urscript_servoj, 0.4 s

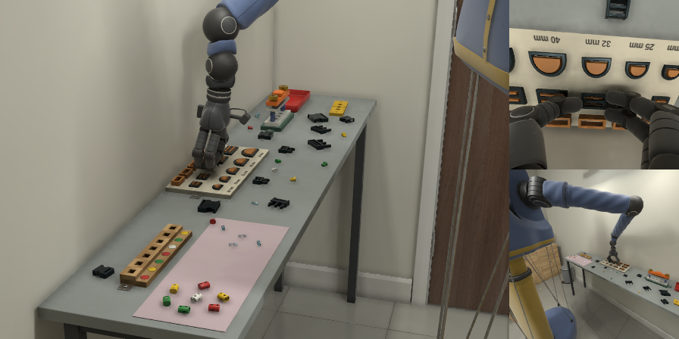R joints 68 69 -104 97 -51 -16 45, 632 -567 20, 11 -3 -99, 34 94 1, 34, tips 0 -30 159, 15 27 160, -15 27 160. Torso joints 881. Base. Camera 648 1337 722, -6 -93 -35, -100 6 1
servoj([1.1899, 1.1966, -1.8171, 1.7002, -0.8955, -0.2864, 0.7853])
rq_move(198)
set_thumb([0.000, -0.030, 0.159])
set_index([0.015, 0.027, 0.160])
set_middle([-0.015, 0.027, 0.160])
set_torso([0.881])
set_base([0.000, 0.000, 0.0000])

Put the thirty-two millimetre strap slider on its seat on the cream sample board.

servoj([1.1856, 1.1957, -1.8174, 1.6988, -0.8896, -0.2877, 0.7832])
set_thumb([0.000, -0.031, 0.159])
set_index([0.015, 0.028, 0.160])
set_middle([-0.015, 0.028, 0.160])
set_base([0.000, 0.000, 0.0003])
